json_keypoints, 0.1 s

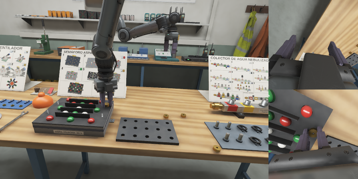R -29 -356 70, 0 0 -100, 98 22 0, 24. L 461 -51 271, 0 0 -100, 0 -100 0, 94. Base. Camera -104 -979 399, 30 88 -38, 95 -30 4
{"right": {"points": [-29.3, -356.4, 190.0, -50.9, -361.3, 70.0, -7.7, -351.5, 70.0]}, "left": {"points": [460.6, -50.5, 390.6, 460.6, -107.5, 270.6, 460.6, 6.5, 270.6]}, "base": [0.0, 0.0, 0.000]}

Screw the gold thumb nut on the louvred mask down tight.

{"right": {"points": [-29.2, -356.4, 190.0, -58.1, -363.0, 70.1, -0.4, -349.8, 70.0]}, "base": [-0.2, 0.1, 0.000]}
